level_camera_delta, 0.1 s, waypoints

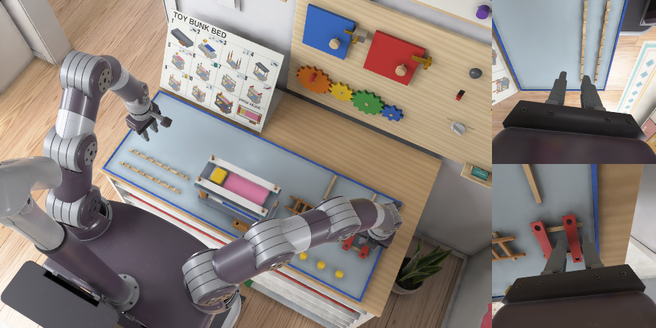R 369 1449 423, 0 100 0, 88 0 -47, 33. L -312 1319 740, 0 100 0, -62 0 -78, 30. Base. Camera 2188, -1 90 43, 100 1 0

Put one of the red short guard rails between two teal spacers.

R499509500500499500500 L500500500500499499500 B500500500
